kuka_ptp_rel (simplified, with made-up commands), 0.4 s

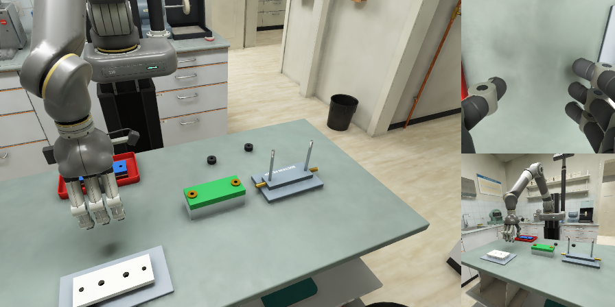R joints 2 38 -11 101 -2 48 -32, 614 -101 85, 2 0 -100, 100 1 2, 75, tips 0 -50 176, 30 47 178, 0 47 178, -30 48 178. Torso joints 837. Base. Camera 1121 -7 545, -74 30 -60, 36 93 2

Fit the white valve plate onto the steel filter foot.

PTP_REL {A1 -1.54, A2 10.67, A3 -1.31, A4 -21.30, A5 -2.58, A6 12.98, A7 -1.05}
GRIP(74.5)
SET_torso({t1 1.0})
